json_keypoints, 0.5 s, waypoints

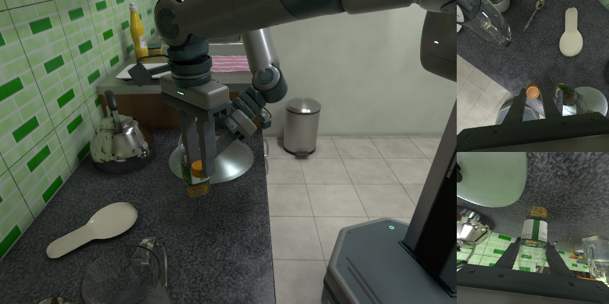R 742 -90 123, 80 9 -59, -11 99 0, 60. L 738 49 199, 0 0 -100, 47 -88 0, 35. Camera 803 532 530, -20 -82 -53, -96 27 -4
{"right": {"points": [645.8, -100.7, 194.1, 746.6, -129.8, 123.3, 737.8, -50.2, 123.3]}, "left": {"points": [738.1, 48.6, 318.5, 751.6, 24.4, 198.5, 725.3, 73.3, 198.6]}}

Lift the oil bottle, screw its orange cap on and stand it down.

{"right": {"points": [646.2, -100.4, 216.8, 746.8, -128.6, 146.2, 738.3, -51.0, 146.1]}, "left": {"points": [737.2, -34.4, 426.4, 761.6, -40.4, 306.4, 712.5, -28.5, 306.4]}}
